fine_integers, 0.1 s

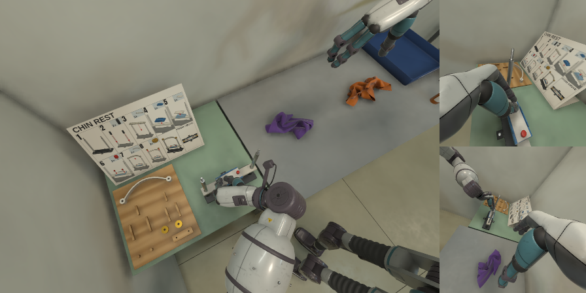R 514 -307 436, 0 0 -100, 59 81 0, 119, tips 21 -14 152, 30 130 154, 6 130 155. L 617 145 138, 55 -28 -79, -43 -90 2, 0, tips 21 -44 153, 25 -66 156, 9 -55 93. Base. Camera 501 276 837, 28 -29 -91, -75 -66 -2
51364,-30735,43555,-9733,-29828,28,11900,2137,-1361,15191,2991,12963,15359,579,13030,15450,61699,14470,13754,27590,-6071,9369,0,2136,-4409,15333,2500,-6637,15554,862,-5475,9290,0,0,0

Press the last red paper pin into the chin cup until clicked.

51348,-30760,43528,-9733,-29827,26,11900,2124,-1353,15192,2996,12954,15362,572,13022,15453,61696,14457,13733,27591,-6073,9365,0,2136,-4909,15333,2521,-6486,15545,862,-5477,9304,-10,-12,-1
